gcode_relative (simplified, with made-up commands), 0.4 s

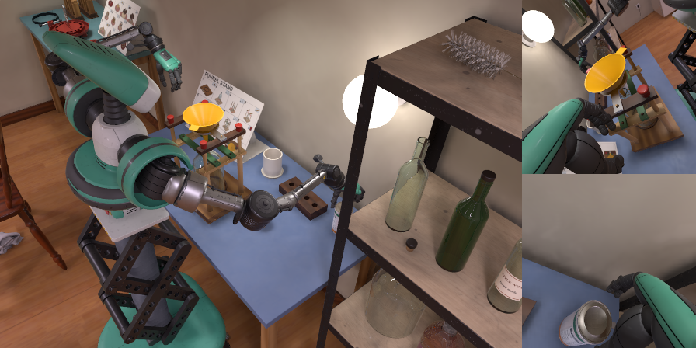R 667 -343 877, 0 0 -100, 97 -24 0, 87, tips 15 -5 124, 24 98 126, 6 98 126, -10 40 66, -21 39 59. L 347 343 1149, -1 1 -100, -27 96 1, 36, tips 15 -21 124, 24 -72 125, 7 -73 125, -10 -40 66, -21 -40 59. Base. Camera -300 -1093 2045, 46 60 -66, 80 -60 1

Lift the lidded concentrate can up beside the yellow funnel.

T1 G91 G1 X0.9 Y0.9 Z-36.0 A0.0 B0.0 C-0.5 S84.8
T1 M100 (thumb) 0.0 1.9 0.0
T1 M100 (index) 0.0 -2.1 0.0
T1 M100 (middle) 0.0 -2.7 -0.2
T2 G91 G1 X0.0 Y0.0 Z0.0 A0.0 B0.0 C0.0 S36.2
